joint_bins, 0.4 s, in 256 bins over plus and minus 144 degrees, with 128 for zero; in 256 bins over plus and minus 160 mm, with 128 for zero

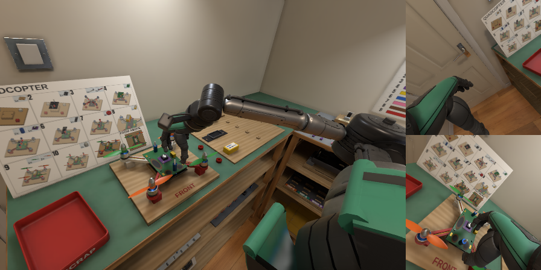R joints 120 92 -106 132 68 -68 46, 444 -314 984, -1 0 -100, 100 -3 -1, 60, tips 15 9 124, 24 84 125, 6 84 125, -10 40 66, -21 39 59. L joints 53 76 -15 130 74 -94 42, 432 286 1086, 1 0 -100, -100 1 -1, 96, tips 15 12 123, 21 -106 124, 4 -106 125, -13 -107 122, -28 -104 102. Torso joints 230. Base. Head -46 26. Camera 127 -66 1303, 56 -64 -52, -71 -70 10

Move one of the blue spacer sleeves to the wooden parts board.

127 129 127 128 128 130 128 104 128 139 127 128 120 128 128 121 127 128 128 127 128 128 127 128 128 128 128 128 128 128 255 128 128 128 128 128 128 128 128 128 128 128 128 128 128 128 128 128 128 128 128 128
